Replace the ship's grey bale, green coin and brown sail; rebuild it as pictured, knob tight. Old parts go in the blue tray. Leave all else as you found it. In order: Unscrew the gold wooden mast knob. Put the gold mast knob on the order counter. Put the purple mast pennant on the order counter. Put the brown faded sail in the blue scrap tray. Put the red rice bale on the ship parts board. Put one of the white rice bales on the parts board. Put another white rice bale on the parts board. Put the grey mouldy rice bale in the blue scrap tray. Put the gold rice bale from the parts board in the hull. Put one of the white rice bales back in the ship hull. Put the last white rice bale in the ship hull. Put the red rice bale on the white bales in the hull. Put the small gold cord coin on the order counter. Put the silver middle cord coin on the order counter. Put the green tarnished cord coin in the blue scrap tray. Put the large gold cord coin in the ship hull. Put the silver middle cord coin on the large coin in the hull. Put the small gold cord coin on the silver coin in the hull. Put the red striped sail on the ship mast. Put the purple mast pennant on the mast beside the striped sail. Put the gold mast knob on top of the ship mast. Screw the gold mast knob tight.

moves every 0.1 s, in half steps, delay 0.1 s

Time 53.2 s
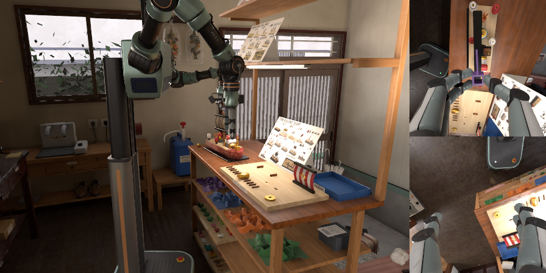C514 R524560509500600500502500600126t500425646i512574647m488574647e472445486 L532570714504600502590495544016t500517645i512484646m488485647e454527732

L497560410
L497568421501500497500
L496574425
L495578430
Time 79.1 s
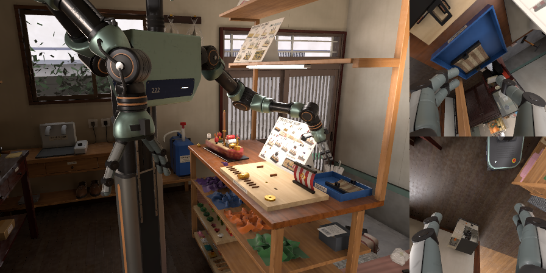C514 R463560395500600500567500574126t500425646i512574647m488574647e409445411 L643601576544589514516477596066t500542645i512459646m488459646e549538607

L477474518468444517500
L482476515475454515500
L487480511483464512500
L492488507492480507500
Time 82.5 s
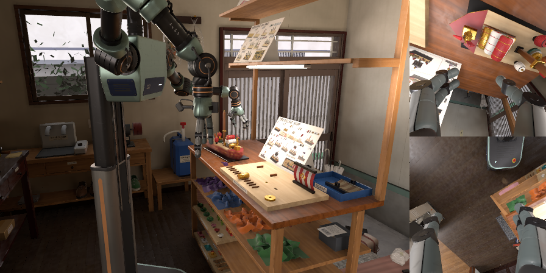C514 R498560458500600500520500598126t500425646i512574647m488574647e443445444 L557597706520595522434497575066t500542645i512459646m488459646e466531689

L491500503494484500500
L481502506489468498500
L474502511482450498500
L470502512478438499500
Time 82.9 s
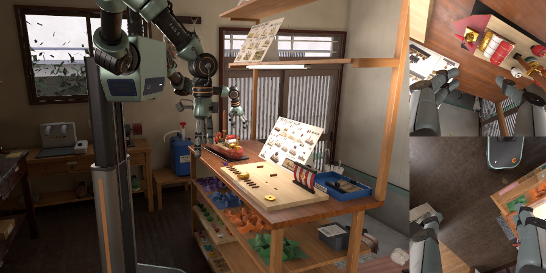C514 R498560458500600500520500598126t500425646i512574647m488574647e443445444 L554598707517597519420502559066t500542645i512459646m488459646e466529690

L470502510477432499500
L466504512477428501500
L467506513480428503500
L468508513482430504500
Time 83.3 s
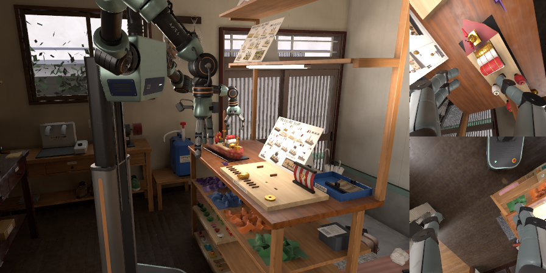C514 R498560458500600500520500598126t500425646i512574647m488574647e443445444 L548599710509599509401508511066t500542645i512459646m488459646e465526692

L472512511484430508500
L475514508485436507500
L482516504489446506500
L488512502494460506500
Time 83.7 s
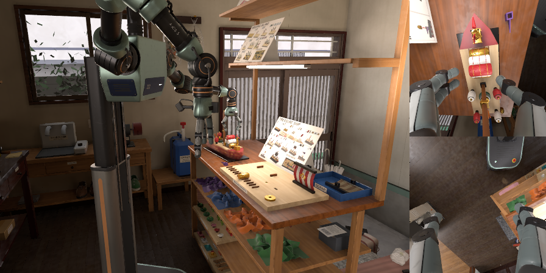C514 R498560458500600500520500598126t500425646i512574647m488574647e443445444 L543603712502600501406502465066t500542645i512459646m488459646e467528690

L496504499497480503500
hold
hold
L496498499
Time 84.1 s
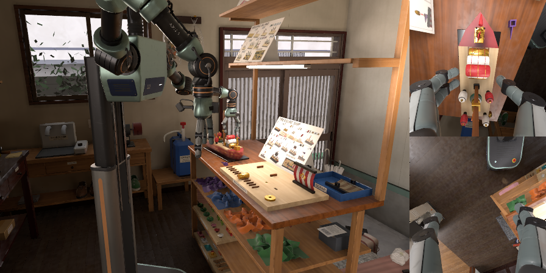C514 R498560458500600500520500598126t500425646i512574647m488574647e443445444 L543603712500600500410500457066t500542645i512459646m488459646e468529689

hold
L497502499
L496520501
L496542501
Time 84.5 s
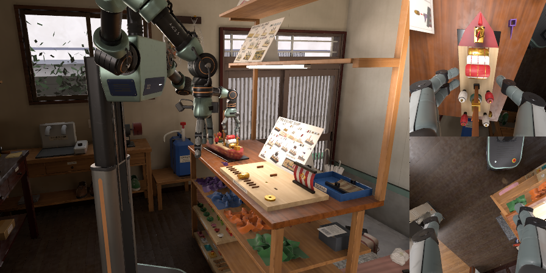C514 R498560458500600500520500598126t500425646i512574647m488574647e443445444 L542605712500600500410500457066t500542645i512459646m488459646e468530689

L496550499
L497546499
L498528501
L497508499
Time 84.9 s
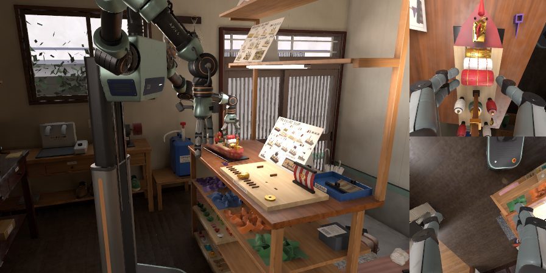C514 R498560458500600500520500598126t500425646i512574647m488574647e443445444 L542615712500600500410500457066t500542645i512459646m488459646e471536684

hold
hold
Lt500496500i500504500m500504500
Lt500495500i500505500m500505500
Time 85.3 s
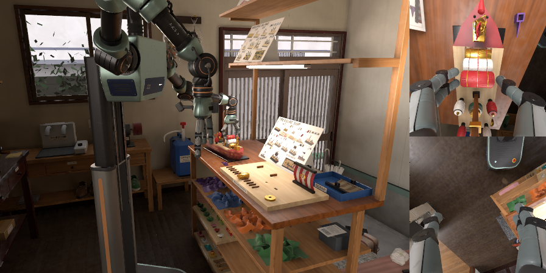C514 R498560458500600500520500598126t500425646i512574647m488574647e443445444 L542615712500600500410500457065t500542645i512459646m488459646e470536684

Lt500495500m500505500
Lt500495500i500505500m500505500
Lt500495500i500505500m500505500
Lt500495500i500505500m500505500
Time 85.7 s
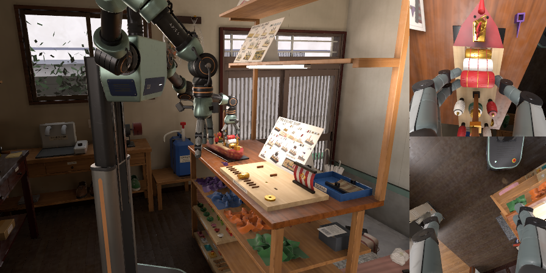C514 R498560458500600500520500598126t500425646i512574647m488574647e443445444 L542615712500600500410500457054t500536645i512465646m488465647e470536684

Lt500499500i500500501m500501500
Lt500495499i500503500m500503500
Lt500491498i500506499m500506499
Lt500488498i500509499m500509499
L497494499t500489498
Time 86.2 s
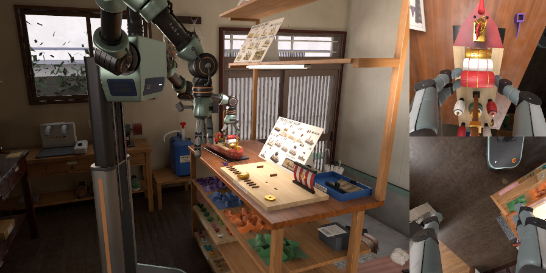C514 R498560458500600500520500598126t500425646i512574647m488574647e443445444 L542615712500600500410500457052t500534645i512465647m488465647e470536684

L497476499t500489498i500510498m500510498
L497454497
L495438479503500497500
L492436452504502494500i500509499
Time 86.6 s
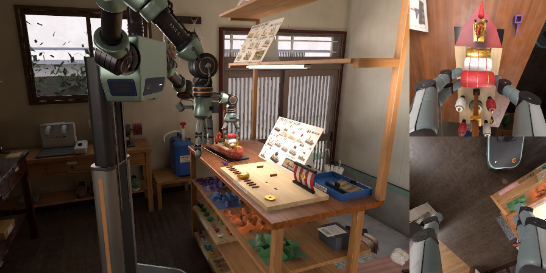C514 R498560458500600500520500598126t500425646i512574647m488574647e443445444 L542609712500600500410500457051t500534645i512466646m488466646e467531689

L492450420504504494500
L491468399504504494500
L494486388503504495500
L496498387501504497500
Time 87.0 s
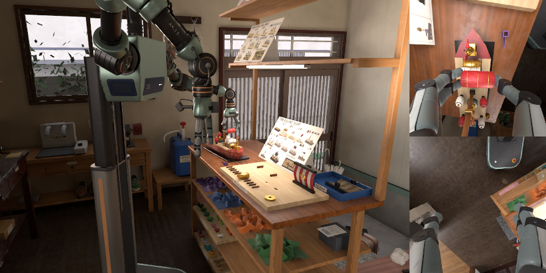C514 R498560458500600500520500598126t500425646i512574647m488574647e443445444 L541600695505600505409506459051t500534645i512466647m488466646e461523694

L498506389501502497500
L499512391501502497500
L500518392499504498500
L501524390
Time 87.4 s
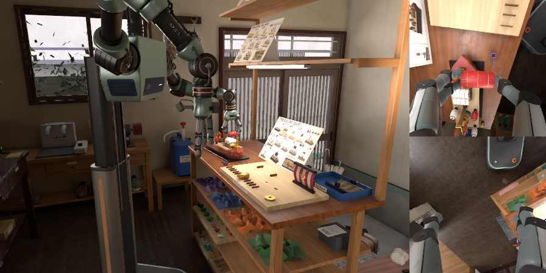C514 R498560458500600500520500598126t500425646i512574647m488574647e443445444 L541602671507600506408508461051t500534645i512466647m488466646e460539685

L504526393500504500500
L505530395
L507536394499504503500
L505538397
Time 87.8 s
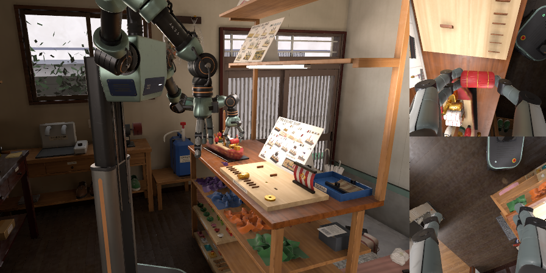C514 R498560458500600500520500598126t500425646i512574647m488574647e443445444 L542609649507600505407508463051t500534645i512466647m488466646e462559663

L506540399499504503500
L505544401497504503500
L506546405496504506500
L507544413496502506500
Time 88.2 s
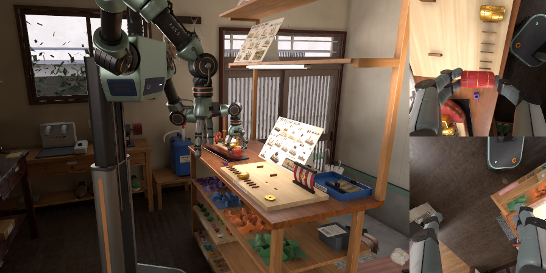C514 R498560458500600500520500598126t500425646i512574647m488574647e443445444 L544618627504600503406505466051t500534645i512466647m488466646e464569639

L506538430495502504500
L503530453497502503500
L501516477
L500504494498500501500
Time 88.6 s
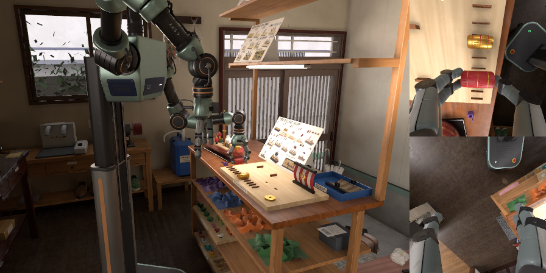C514 R498560458500600500520500598126t500425646i512574647m488574647e443445444 L545626614500600501405500467051t500534645i512466647m488466646e467570628

hold
hold
hold
hold
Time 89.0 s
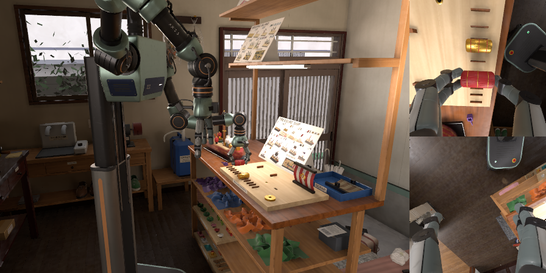C514 R498560458500600500520500598126t500425646i512574647m488574647e443445444 L545626614500600500405500467051t500534645i512466647m488466646e467570628

hold
L499500504
hold
hold
hold
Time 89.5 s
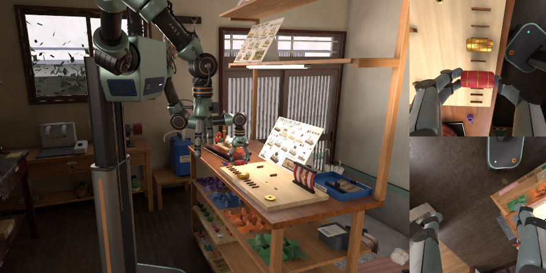C514 R498560458500600500520500598126t500425646i512574647m488574647e443445444 L545626614500600500406500467051t500534645i512466647m488466646e467570628

L497518499
L497540497
L497552497
L497552499
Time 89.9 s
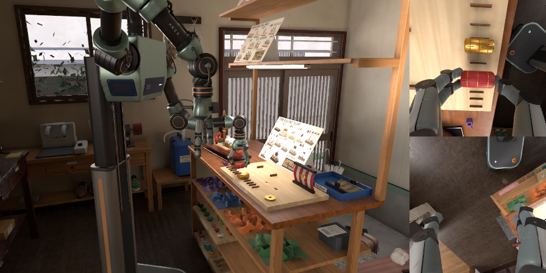C514 R498560458500600500520500598126t500425646i512574647m488574647e443445444 L545633613500600500406500467051t500534645i512466647m488466646e467570627

L498540501
L499528503
hold
L498502501
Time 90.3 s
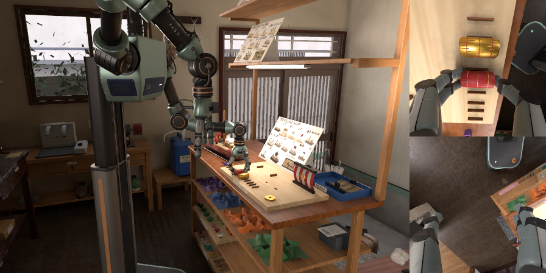C514 R498560458500600500520500598126t500425646i512574647m488574647e443445444 L545640613500600500405500467051t500534645i512466647m488466646e467570626

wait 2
Lt500491499i500507499m500506500
Lt500497500i500502500m500502500
Lt500501500i500499500m500499500
Lt500502500i500498500m500498500
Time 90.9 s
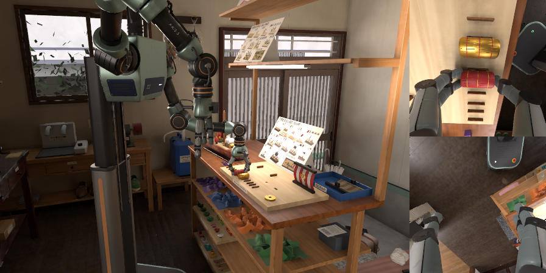C514 R498560458500600500520500598126t500425646i512574647m488574647e443445444 L545640613500600500406500467053t500535646i512465647m488465647e467570626

Lt500503500i500497500m500497500
Lt500504500i500496500m500496500
Lt500505500i500495500m500495500
hold
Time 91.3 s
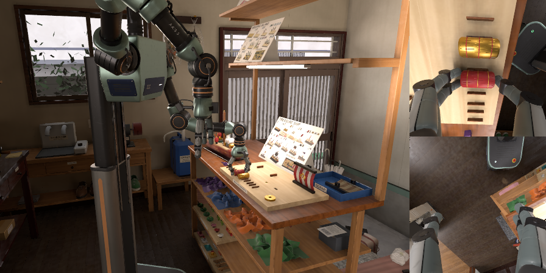C514 R498560458500600500520500598126t500425646i512574647m488574647e443445444 L545640613500600500405500467061t500539646i512461647m488461647e467570626

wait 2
Lt500501500
hold
L501494502
L499474503
L499452504
